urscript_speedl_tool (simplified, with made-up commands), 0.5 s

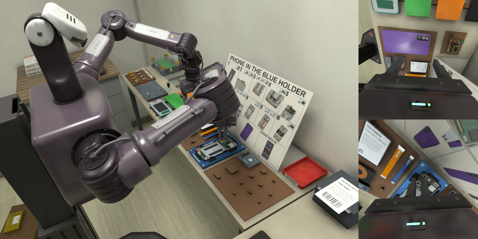R 100 689 813, 1 100 0, 95 -1 -30, 11. L 1 625 983, 0 100 0, 89 0 46, 81. Base. Camera 723, -7 58 81, 99 11 0

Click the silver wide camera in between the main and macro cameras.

right: speedl(in_tool([0.000, -0.002, 0.009, 0.00, 0.01, 0.00]), a=5)
right: rq_move(229)
left: speedl(in_tool([0.000, 0.001, 0.000, 0.00, 0.00, 0.00]), a=5)
left: rq_move(67)
set_base([0.000, 0.000, 0.000])
